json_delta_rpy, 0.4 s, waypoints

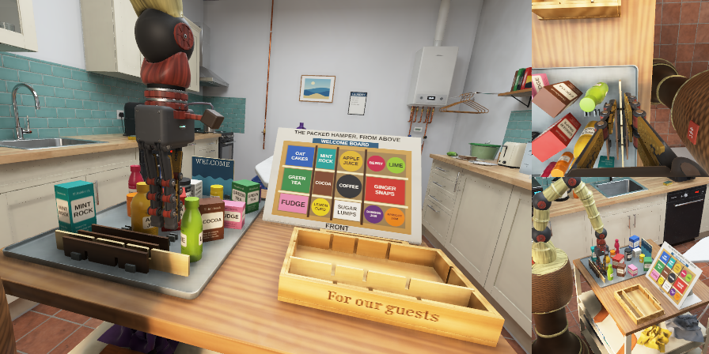R 402 -110 118, 0 0 -100, -100 -2 0, 17. Base. Camera 39 -360 288, 95 22 -22, 24 -97 7

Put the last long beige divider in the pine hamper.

{"arm": {"position": {"x": -0.4, "y": -1.0, "z": -60.7}, "rotation": {"roll": -0.1, "pitch": -0.2, "yaw": 0.2}}, "base": {"forward": 0.1, "left": -0.1, "turn_left": 0.0}}
